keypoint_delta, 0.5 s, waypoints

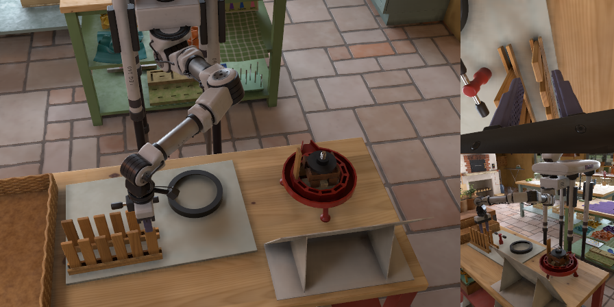R -225 1242 865, 1 100 0, 20 0 -98, 36. Base. Camera 1439, 0 74 67, 100 0 0

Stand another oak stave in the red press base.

R501545499499501499498500499 B500500500
